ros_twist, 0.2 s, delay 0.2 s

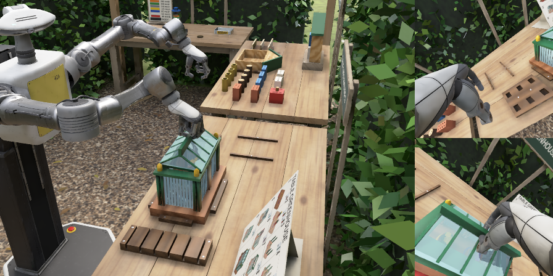R 666 0 240, -4 -2 -100, 100 -3 -4, 0, tips 18 39 122, 19 62 124, 7 49 67, -11 47 60. L 560 442 295, -2 -1 -100, -100 1 2, 20, tips 16 -26 122, 17 -76 124, 6 -47 80, -11 -43 71. Base. Camera 1064 -1183 926, -24 84 -48, 96 27 -1

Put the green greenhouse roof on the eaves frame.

right_twist: {linear: {x: -0.003, y: 0.000, z: -0.006}, angular: {x: -0.01, y: -0.02, z: 0.00}}
right_gripper: {position: 0.000}
right_thumb: {thumb_x: 0.000, thumb_y: 0.000, thumb_z: 0.000}
right_index: {index_x: 0.000, index_y: 0.000, index_z: 0.000}
right_middle: {middle_x: 0.000, middle_y: 0.000, middle_z: 0.000}
right_ring: {ring_x: 0.000, ring_y: 0.000, ring_z: 0.000}
left_twist: {linear: {x: 0.000, y: 0.000, z: 0.000}, angular: {x: 0.00, y: 0.00, z: 0.00}}
left_gripper: {position: 0.020}
left_thumb: {thumb_x: 0.000, thumb_y: 0.000, thumb_z: 0.000}
left_index: {index_x: 0.000, index_y: 0.000, index_z: 0.000}
left_middle: {middle_x: 0.000, middle_y: 0.000, middle_z: 0.000}
left_ring: {ring_x: 0.000, ring_y: 0.000, ring_z: 0.000}
cmd_vel: {linear: {x: 0.000, y: 0.000}, angular: {z: 0.00}}
